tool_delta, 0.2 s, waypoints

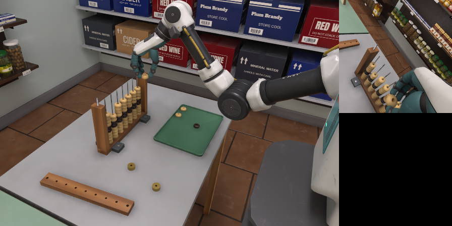R -64 393 801, 0 100 -1, -100 0 -4, 18, tips 16 31 125, 21 65 125, 4 62 126, -13 59 121, -28 60 109. Base. Camera 650, 3 57 82, 100 -4 0

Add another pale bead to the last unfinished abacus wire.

R541593500500500504485t500510497i499493498m500496498r500500500l500500500 B500500500
